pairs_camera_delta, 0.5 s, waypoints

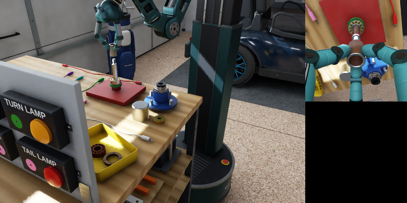R -150 -209 924, 0 87 49, 98 -10 17, 21, tips 0 -18 151, 16 9 151, -17 10 151. Base. Camera 1308, 0 -87 -49

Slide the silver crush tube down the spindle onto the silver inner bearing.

position x=-2 y=+37 z=+22 rotation rx=-0.1 ry=+0.2 rz=+0.0 grip=-14 thumb thumb_x=+0 thumb_y=+16 thumb_z=-8 index index_x=-21 index_y=-12 index_z=-14 middle middle_x=+21 middle_y=-12 middle_z=-13 | base forward=+0 left=+0 turn_left=+0.0
